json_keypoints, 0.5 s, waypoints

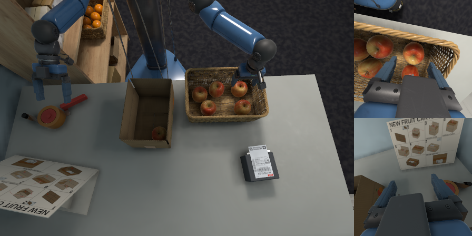R 532 -276 265, 81 -12 -57, -14 -99 0, 94. L 416 484 113, 1 0 -100, 1 100 0, 85. Base. Camera 817 190 879, -30 -2 -95, 3 100 -3
{"right": {"points": [434.6, -261.7, 333.8, 539.9, -219.2, 264.9, 524.2, -332.1, 265.4]}, "left": {"points": [415.7, 483.9, 232.9, 416.8, 536.3, 112.9, 415.8, 431.3, 113.0]}, "base": [0.0, 0.0, 0.000]}

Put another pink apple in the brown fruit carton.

{"right": {"points": [434.6, -261.6, 333.8, 539.9, -219.1, 264.9, 524.2, -332.0, 265.5]}, "left": {"points": [411.1, 489.2, 157.0, 412.2, 540.0, 36.9, 411.3, 438.0, 37.0]}, "base": [0.0, 0.2, 0.000]}
